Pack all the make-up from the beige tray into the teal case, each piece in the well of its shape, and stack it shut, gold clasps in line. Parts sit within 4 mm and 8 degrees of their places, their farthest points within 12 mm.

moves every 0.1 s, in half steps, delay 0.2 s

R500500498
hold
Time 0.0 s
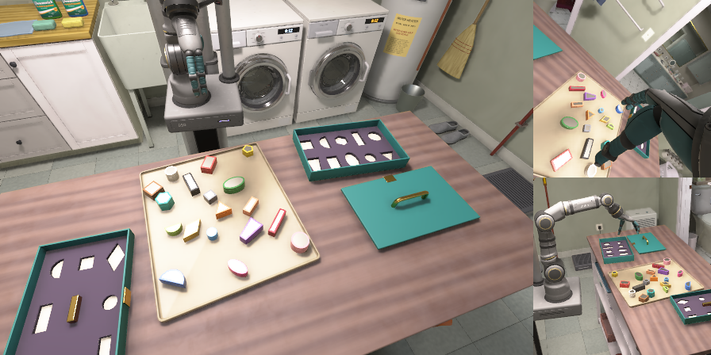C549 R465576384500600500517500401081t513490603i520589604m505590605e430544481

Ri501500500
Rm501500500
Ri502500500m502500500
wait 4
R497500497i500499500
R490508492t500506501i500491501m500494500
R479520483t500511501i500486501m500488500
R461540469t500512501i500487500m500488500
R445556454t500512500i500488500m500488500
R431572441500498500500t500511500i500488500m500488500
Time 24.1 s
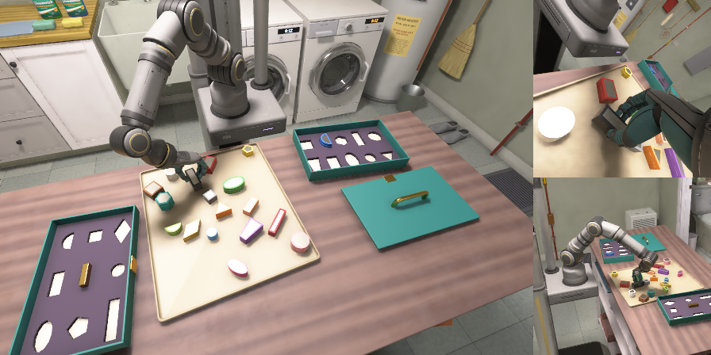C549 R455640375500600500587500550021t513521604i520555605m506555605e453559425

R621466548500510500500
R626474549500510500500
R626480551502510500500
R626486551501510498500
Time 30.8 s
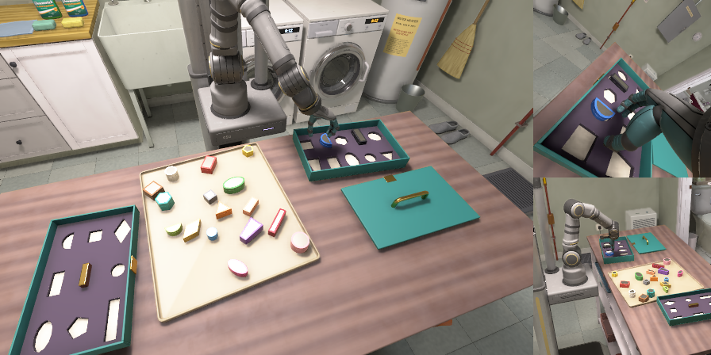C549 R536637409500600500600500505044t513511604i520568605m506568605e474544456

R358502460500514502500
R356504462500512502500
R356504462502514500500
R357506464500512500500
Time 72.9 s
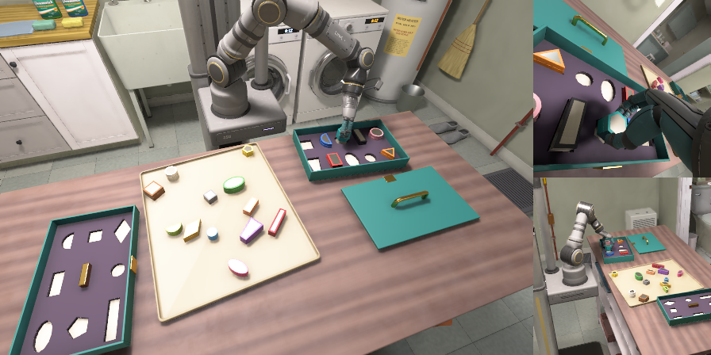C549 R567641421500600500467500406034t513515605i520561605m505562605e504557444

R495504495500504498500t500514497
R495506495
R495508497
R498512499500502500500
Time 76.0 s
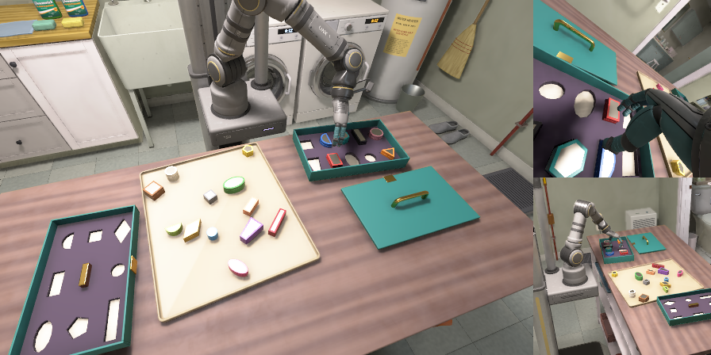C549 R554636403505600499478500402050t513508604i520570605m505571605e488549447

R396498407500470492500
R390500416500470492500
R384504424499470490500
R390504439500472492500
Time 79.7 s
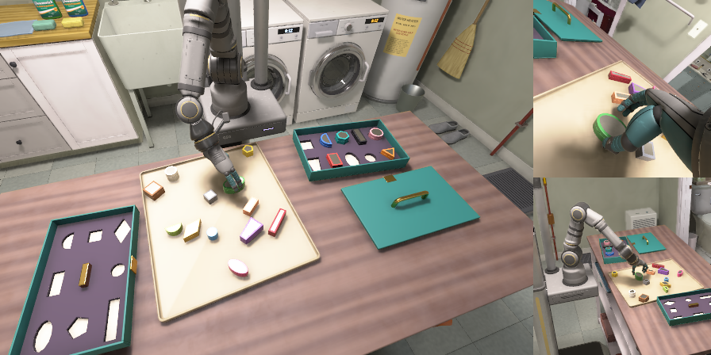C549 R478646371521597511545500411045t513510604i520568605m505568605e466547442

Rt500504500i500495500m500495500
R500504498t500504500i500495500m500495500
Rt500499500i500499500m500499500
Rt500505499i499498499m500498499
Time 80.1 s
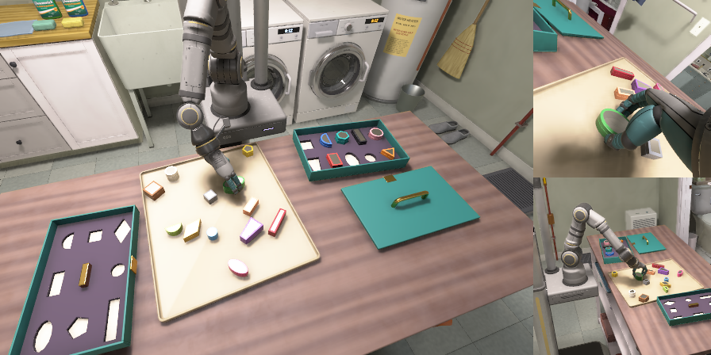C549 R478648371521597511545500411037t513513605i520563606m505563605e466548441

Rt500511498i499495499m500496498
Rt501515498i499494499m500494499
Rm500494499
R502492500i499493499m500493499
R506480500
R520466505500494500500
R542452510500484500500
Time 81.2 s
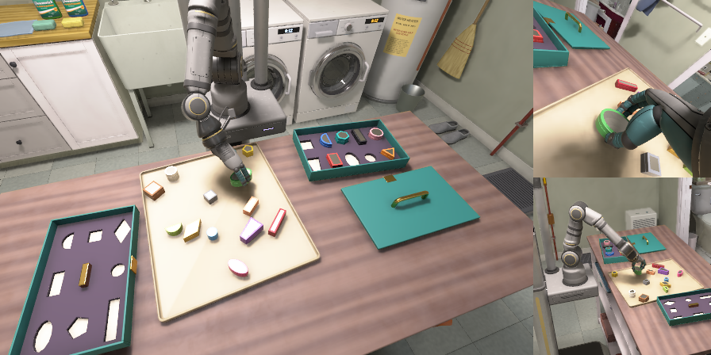C549 R488640374519597513556500417035t513515605i520562605m506562605e468546448

R617474532502454500500
R617480532501454498500
R617484532500454498500
R617488532500454498500
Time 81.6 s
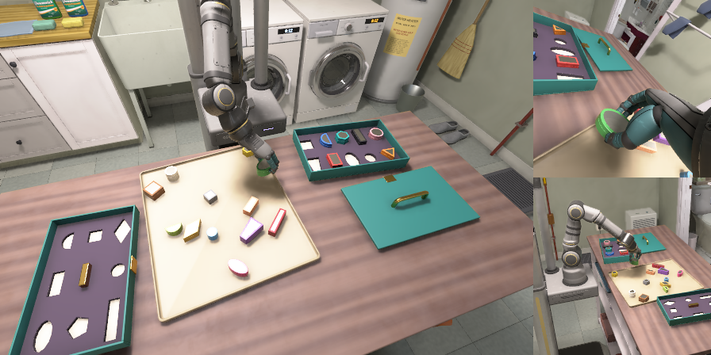C549 R507635379515597518575501434035t513515605i520562605m506562605e470545449

R619492532500454500500
R620496534500454500500
R620500534500454500500
R620502534500454498500
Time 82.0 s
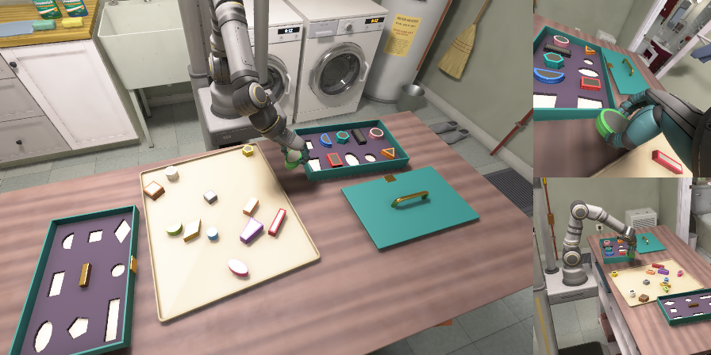C549 R529633385509597522591501459035t513515605i520562605m506562605e474547445

R619504532500454498500
R617508532501454498500
R617512532500456500500
R618518534500456500500
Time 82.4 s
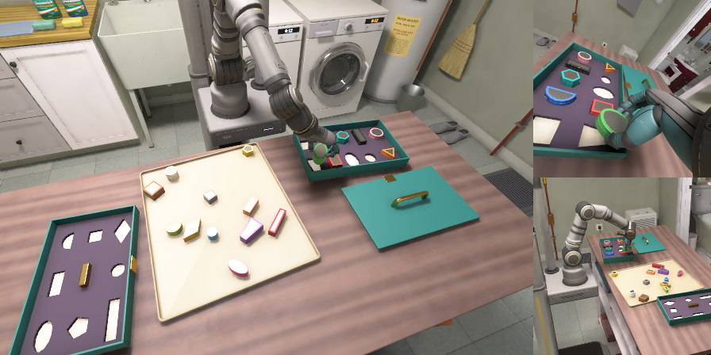C549 R548634391503597524599501485035t513515605i520562605m506562605e480550437

R611526532500458498500t500514497i500493499
R600532528500460498500
R576536522500466498500
R551536516500474498500
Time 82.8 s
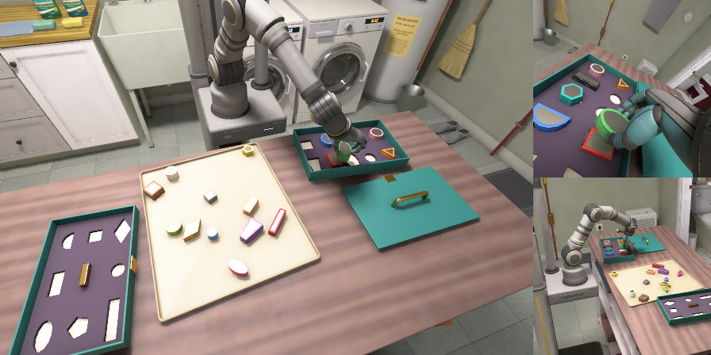C549 R565638395498597524600501506035t513515604i520562605m506562605e490558429

R527528508500484498500
hold
R502506500
hold
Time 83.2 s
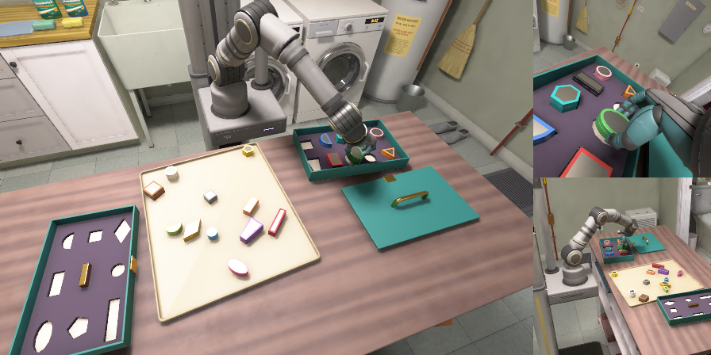C549 R571643397495597523598500518035t512515604i520562605m506562606e495563424

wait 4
R496496499
hold
hold
hold
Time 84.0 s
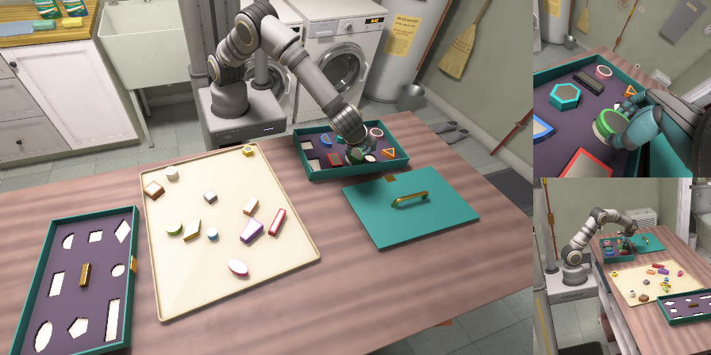C549 R571643397496597523598500518035t512515604i520562605m506562606e495563424

Rt502514498m499493498
hold
hold
R498502500498500500500
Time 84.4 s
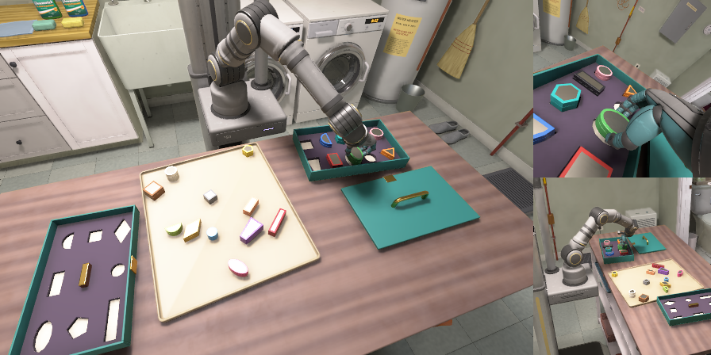C549 R571643397496597523598500518035t513515605i520562605m505562605e495563424

R496504501496502499500
R496506501
R498508500
R498508500
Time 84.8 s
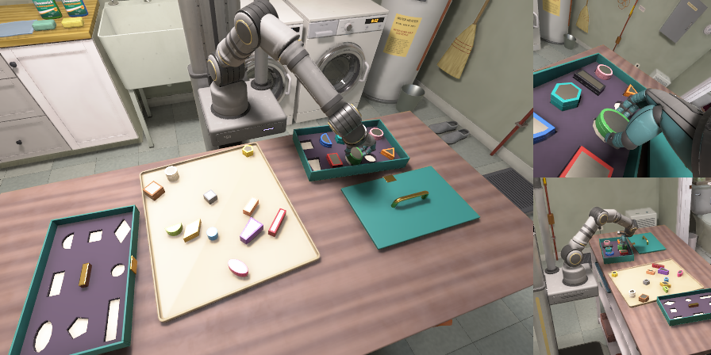C549 R571644397496598522598500518035t513515605i520562605m505562605e495563425

R500512500
R498514499
R498514499
R498510499
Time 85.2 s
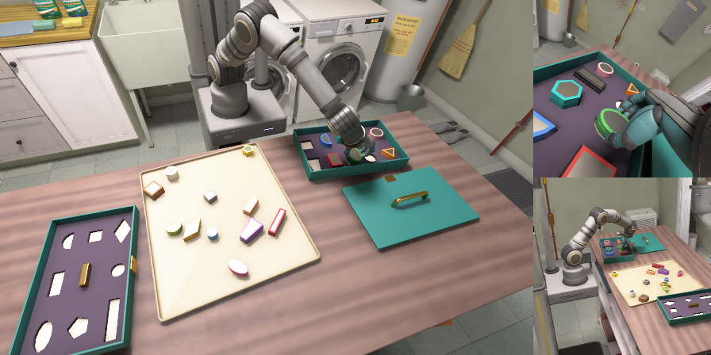C549 R571646397496598521598500517035t513515605i520562605m505562605e495563424

hold
hold
hold
Rt500510498i499495499m500495498
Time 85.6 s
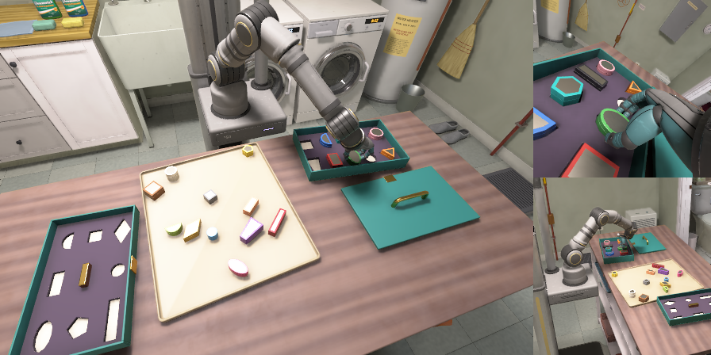C549 R571647397496598521598500517035t513515605i520562605m505562605e495564424

R496498499t500504500i500498500m500498500
Rt500499500i500501500m500501500
Rt500499500i500501500m500501500
Rt500498500i500502500m500502500
Rt500498500i500502500m500502500
Rt500496500i500504500m500504500
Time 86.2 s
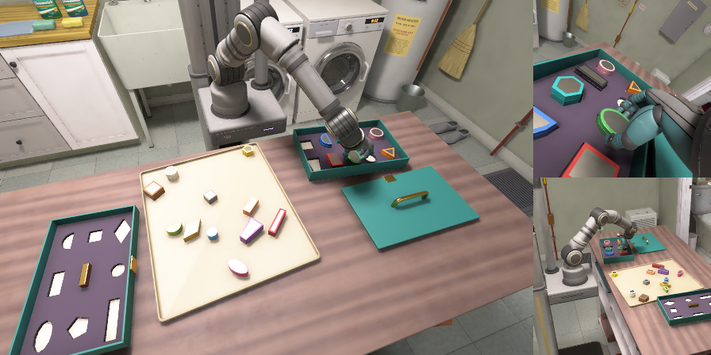C549 R571647397496598521598500517039t513513605i520564606m505564606e495564424

Rt500497500
Rt500499500
R500488500
R498474499
R483462498
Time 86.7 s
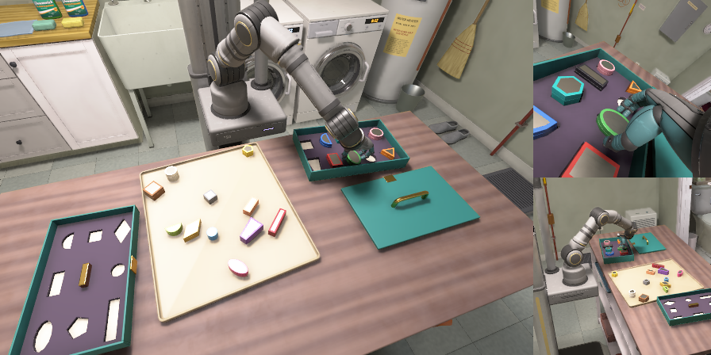C549 R571647397496598521598500517045t513510605i520568606m505568606e495564424

R464454495500502500500
R432456490500506500500
R404458487502510500500
R381466485502514500500
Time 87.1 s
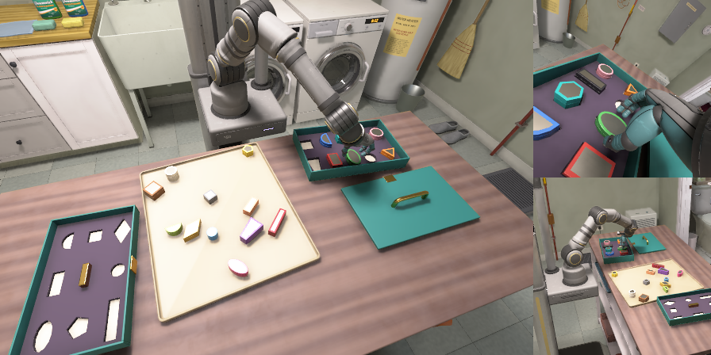C549 R568641397496598521599500517045t513510605i520568606m505568606e491560427

R368472484502516501500
R364478483502516501500
R364482483500516502500
R363486481502516501500
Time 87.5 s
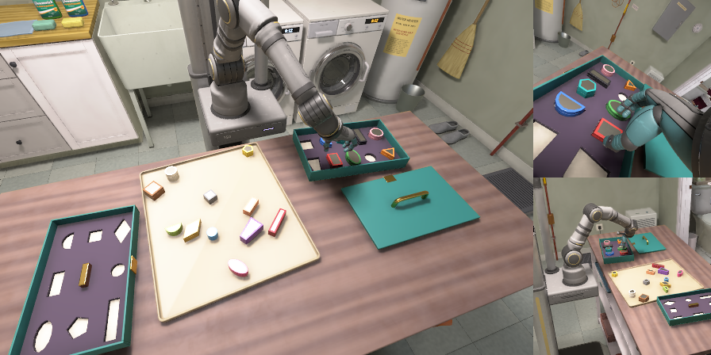C549 R549636395498598522600500509045t513510605i520568606m505568606e481552434

R361488481500516502500
R361490481502516501500
R362492483502516500500
R364496483502516500500
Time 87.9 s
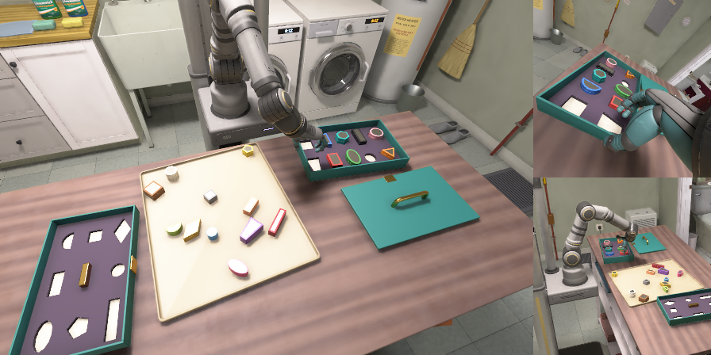C549 R526634392500597522600500500045t513510605i520568606m505568606e474548441

R364498483500516500500
R363500481500516502500
R361500481500516502500
R361502481502516501500
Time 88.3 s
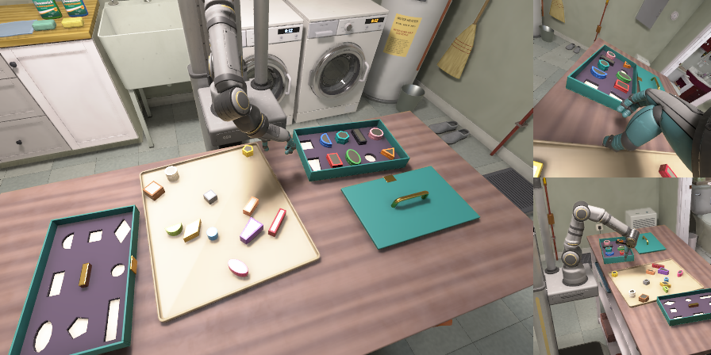C549 R504633389503597523600499490045t513510605i520568606m505568606e469547444

R362504483502516501500
R364508483502518501500
R364510483502518501500
R364512483500516500500
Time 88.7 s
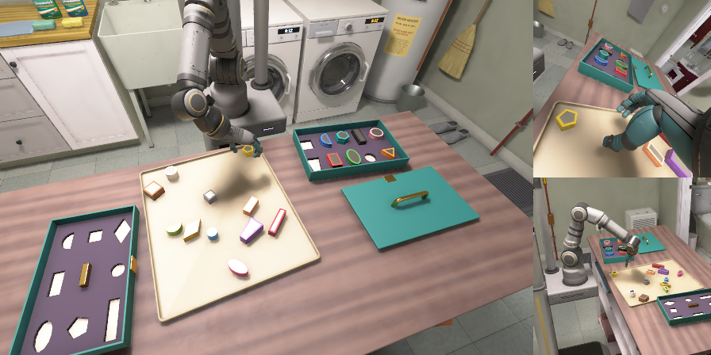C549 R481633387505597523598500481045t513510605i520568606m505568606e465547442

R364514483500516500500
R364518483500516500500
R366520482502516501500
R374524482502516501500
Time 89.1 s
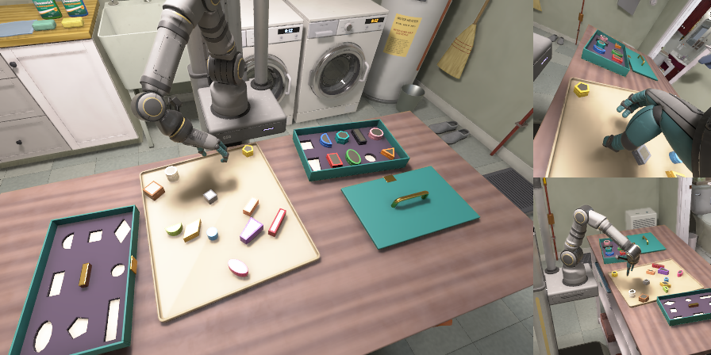C549 R456636384508597523595499470045t513510605i520568606m505568606e458550436

R385524486500514502500
R408522488500512500500
R434518492500508500500
R461512493
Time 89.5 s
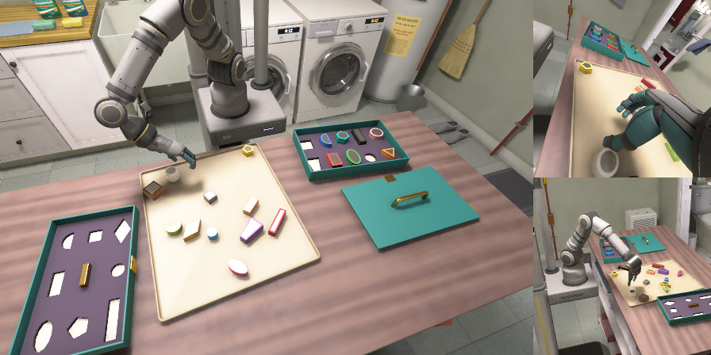C549 R438639381509597523593500463045t513510605i520568606m505568606e450556429

hold
hold
hold
hold
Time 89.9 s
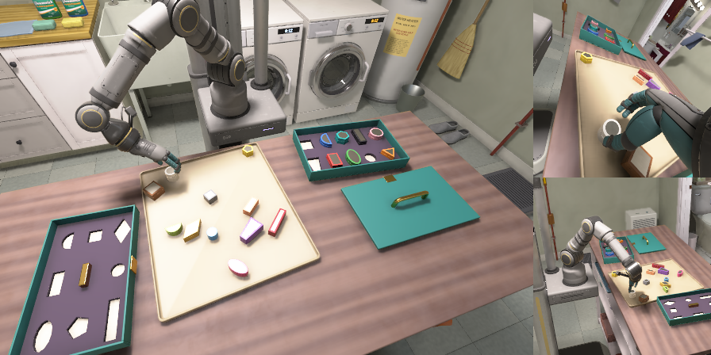C549 R431641381510597523592500461045t513510605i520568606m505568606e448559428

hold
hold
R502500500
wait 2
R502512500
R502524500500502500500t500503500i500497500m500497500
R502532500t500505500i500495500m500495500
